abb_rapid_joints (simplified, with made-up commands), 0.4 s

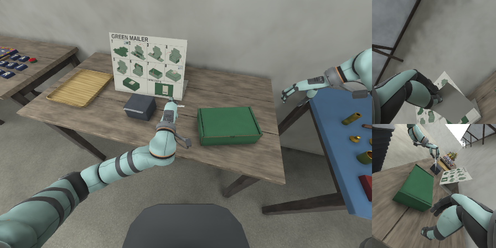R joints 46 71 -21 72 138 -102 -31, 525 -417 961, 0 0 -100, 38 93 0, 36, tips 13 15 105, 18 64 105, 4 64 105. L joints 36 27 -54 118 -23 -84 97, 518 43 949, 83 -5 -56, -56 4 -83, 0, tips 13 -33 104, 17 -42 105, 4 -43 105. Torso joints 229. Base. Head 0 46. Camera 146 -2 1343, 58 0 -81, 0 -100 0
T_ROB_R: MoveAbsJ [46.5,71.3,-20.9,72.4,138.0,-101.8,-31.2], v10, fine, tool0;
T_ROB_R: g_MoveTo 36.2;
T_ROB_R: Set_thumb [12.6,15.0,104.6];
T_ROB_R: Set_index [17.7,63.8,105.5];
T_ROB_R: Set_middle [3.6,63.8,105.0];
T_ROB_L: MoveAbsJ [36.4,26.8,-54.0,118.4,-22.8,-84.2,96.8], v10, fine, tool0;
T_ROB_L: g_MoveTo 0.0;
T_ROB_L: Set_thumb [12.9,-32.6,104.0];
T_ROB_L: Set_index [17.5,-42.4,105.2];
T_ROB_L: Set_middle [4.0,-43.3,104.6];
Set_torso [228.7];
Set_base [0.0,0.0,0.0];
Set_head [0.0,46.1];

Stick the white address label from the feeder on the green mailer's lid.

T_ROB_R: MoveAbsJ [46.4,71.4,-20.8,72.6,138.0,-101.8,-31.1], v10, fine, tool0;
T_ROB_R: g_MoveTo 36.3;
T_ROB_R: Set_thumb [12.6,14.3,104.8];
T_ROB_R: Set_index [17.9,63.2,105.8];
T_ROB_R: Set_middle [3.6,63.2,105.4];
T_ROB_L: MoveAbsJ [48.1,13.6,-50.6,102.9,-19.4,-87.0,94.2], v300, fine, tool0;
T_ROB_L: Set_thumb [12.9,-36.3,102.9];
T_ROB_L: Set_index [17.2,-39.5,104.2];
T_ROB_L: Set_middle [4.0,-42.7,104.4];
